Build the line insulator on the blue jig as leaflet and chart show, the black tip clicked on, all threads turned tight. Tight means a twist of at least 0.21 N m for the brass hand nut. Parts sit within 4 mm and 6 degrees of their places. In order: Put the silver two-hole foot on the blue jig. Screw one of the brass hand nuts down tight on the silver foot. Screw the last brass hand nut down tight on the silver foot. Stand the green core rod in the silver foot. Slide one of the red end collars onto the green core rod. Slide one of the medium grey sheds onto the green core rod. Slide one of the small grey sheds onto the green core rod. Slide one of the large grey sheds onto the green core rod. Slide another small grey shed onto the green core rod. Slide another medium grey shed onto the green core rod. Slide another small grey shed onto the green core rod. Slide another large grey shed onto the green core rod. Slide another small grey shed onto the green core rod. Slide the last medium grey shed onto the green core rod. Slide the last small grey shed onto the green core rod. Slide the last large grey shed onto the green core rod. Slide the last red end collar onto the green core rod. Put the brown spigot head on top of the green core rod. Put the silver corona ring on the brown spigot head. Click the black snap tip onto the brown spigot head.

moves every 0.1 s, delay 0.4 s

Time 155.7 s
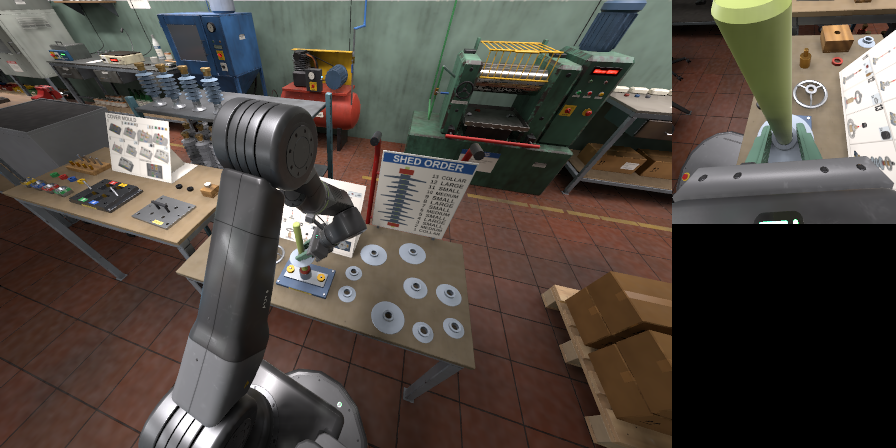C545 R468657368430570510515500599035e477535320 E438545

R499507499
R499504499501500500517
hold
hold
R499500500
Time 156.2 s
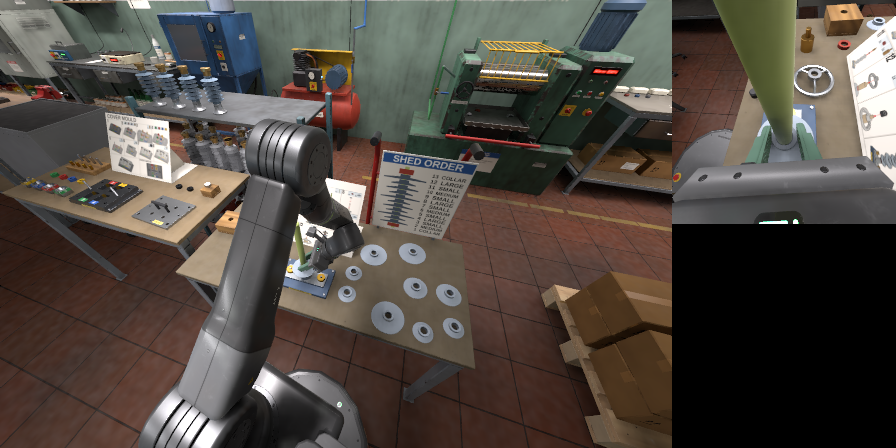C545 R468670368430570511515500599035e481544329 E438545

hold
hold
hold
hold
R505497498
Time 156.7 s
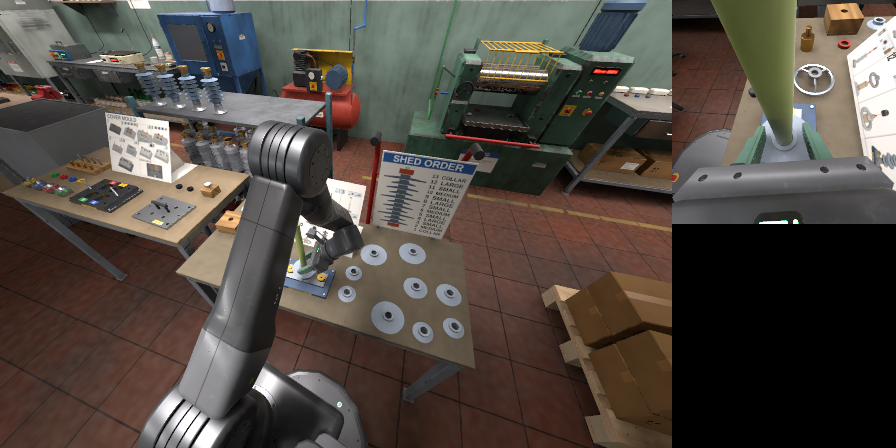C545 R468671368430570511515499599052e482545329 E438545

R512495497
R522491495
R532489493
R543490486
R550494479
R552503475
R548512474
